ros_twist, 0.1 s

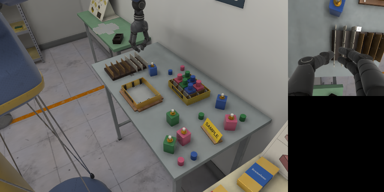R 839 156 117, -8 2 -100, -96 28 8, 10, tips 0 -17 176, 15 16 178, -15 16 178. Base. Camera 38 -762 748, 50 58 -65, 71 -70 -8

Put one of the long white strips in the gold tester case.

twist: {linear: {x: -0.001, y: 0.003, z: -0.116}, angular: {x: 0.00, y: 0.00, z: 0.00}}
gripper: {position: 0.010}
thumb: {thumb_x: 0.000, thumb_y: 0.000, thumb_z: 0.000}
index: {index_x: 0.000, index_y: 0.000, index_z: 0.000}
middle: {middle_x: 0.000, middle_y: 0.000, middle_z: 0.000}
cmd_vel: {linear: {x: 0.000, y: 0.000}, angular: {z: 0.00}}
